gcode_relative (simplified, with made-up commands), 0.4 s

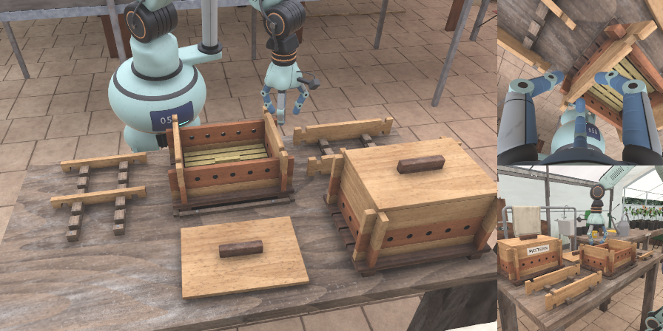R 415 201 192, 0 4 -100, -12 -99 -4, 53, tips 0 -37 147, 29 17 146, -29 17 146. Base. Camera 1187 -293 775, -68 35 -64, 46 89 -1

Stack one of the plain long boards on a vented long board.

G91 G1 X-5.0 Y50.6 Z-17.5 A-0.6 B-0.4 C16.5 S59.4
M100 (thumb) 0.0 0.9 -0.1
M100 (index) 1.4 0.0 -0.1
M100 (middle) -1.0 0.0 -0.1
